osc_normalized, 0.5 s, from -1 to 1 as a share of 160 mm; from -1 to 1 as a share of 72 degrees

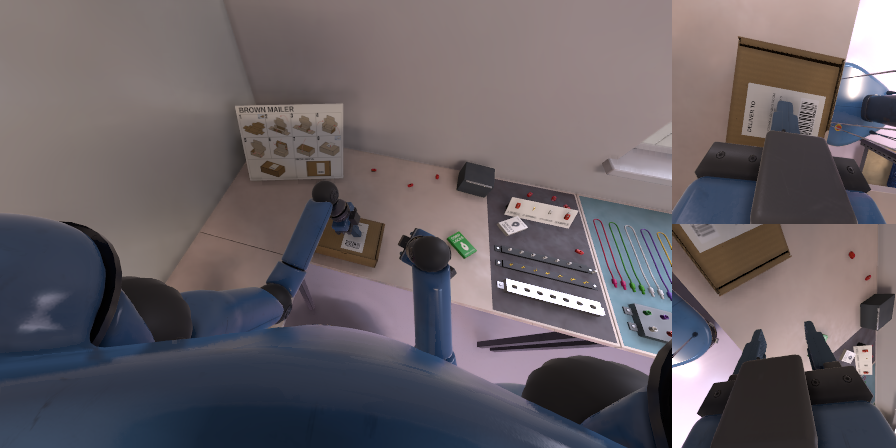R 429 -160 169, 51 -5 -86, 81 -33 49, 57. L 485 4 91, -1 -47 -88, -100 9 -3, 0. Base. Camera 96 11 809, 50 8 -86, 17 -99 0

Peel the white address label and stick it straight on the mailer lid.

[0.005, -0.021, 0.008, 0.002, 0.008, -0.007, -0.20, -0.103, 0.009, 0.067, 0.000, 0.000, 0.000, 0.98, 0.000, 0.000, 0.000]
